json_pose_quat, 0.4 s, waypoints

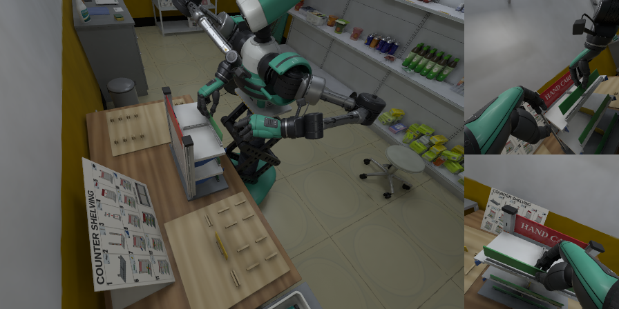R 340 149 1045, 9 30 -95, 99 -10 6, 0, tips 14 40 124, 23 53 125, 6 54 125, -10 43 56, -22 42 51. L 302 348 1098, 34 -41 -85, -75 43 -51, 28, tips 15 -25 125, 24 -68 126, 6 -69 126, -10 -40 66, -21 -39 60. Base. Camera 602 773 1582, -35 -56 -75, -89 44 9
{"right": {"position": [0.340, 0.149, 1.045], "rotation": [0.080, -0.728, -0.667, -0.134], "gripper": 0.000, "thumb": [0.014, 0.040, 0.124], "index": [0.023, 0.053, 0.125], "middle": [0.006, 0.054, 0.125], "ring": [-0.010, 0.043, 0.056], "little": [-0.022, 0.042, 0.051]}, "left": {"position": [0.302, 0.348, 1.098], "rotation": [0.056, -0.461, 0.843, -0.271], "gripper": 0.028, "thumb": [0.015, -0.025, 0.125], "index": [0.024, -0.068, 0.126], "middle": [0.006, -0.069, 0.126], "ring": [-0.010, -0.040, 0.066], "little": [-0.021, -0.039, 0.060]}, "base": [0.000, 0.000, 0.000]}

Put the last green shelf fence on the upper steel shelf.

{"right": {"position": [0.338, 0.151, 1.043], "rotation": [0.084, -0.732, -0.663, -0.134], "thumb": [0.017, 0.057, 0.117], "index": [0.021, 0.043, 0.122], "middle": [0.005, 0.046, 0.121], "ring": [-0.010, 0.043, 0.055], "little": [-0.021, 0.041, 0.051]}, "left": {"ring": [-0.010, -0.041, 0.065]}}
